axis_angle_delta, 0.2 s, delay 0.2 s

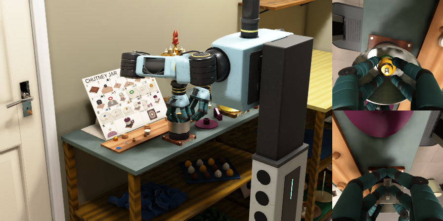R 377 -88 75, 0 44 -90, -100 1 0, 0, tips 18 -7 131, 19 6 130, -19 10 131, -19 -10 131. L 382 3 75, 0 0 -100, 98 19 0, 21, tips 18 15 131, 19 -22 134, -19 -15 131, -19 14 131. Base. Camera -919 1446 887, 64 -67 -36, -73 -69 -1

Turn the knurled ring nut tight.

right position: 0.0 0.0 0.0; gripper: 0.1; thumb: 0.0 0.2 -0.1; index: 0.0 -0.3 -0.1; middle: 0.0 -0.5 -0.2; ring: 0.0 0.4 -0.2
left position: 0.0 0.0 -0.2; rotation: -0.78 -0.36 0.51 0.1; gripper: 1.4; thumb: 0.0 0.0 0.0; index: 0.0 0.8 -0.3; middle: 0.0 0.0 0.0; ring: 0.0 0.1 0.0
base: 0.0 0.0 0.0
